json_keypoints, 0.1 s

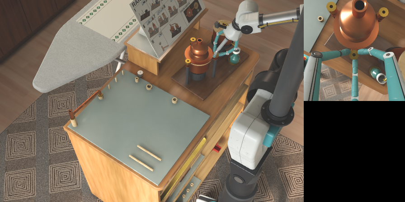R 403 -504 187, 33 14 -93, -1 -99 -15, 20, tips 0 -18 199, 14 8 199, -11 9 197. Base. Camera -146 678 1615, 37 -45 -81, -81 -58 -4
{"arm": {"points": [364.0, -520.2, 299.0, 403.6, -484.0, 189.8, 403.2, -523.4, 183.9], "thumb": [0.0, -18.1, 199.0], "index": [14.3, 8.0, 198.8], "middle": [-11.4, 9.0, 196.5]}, "base": [0.0, 0.0, 0.000]}

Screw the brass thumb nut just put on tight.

{"arm": {"points": [364.4, -518.8, 297.7, 413.5, -484.6, 191.6, 394.6, -520.0, 179.7], "thumb": [0.0, -19.1, 198.0], "index": [15.3, 10.0, 198.8], "middle": [-13.4, 9.0, 196.5]}, "base": [0.1, -0.1, 0.000]}
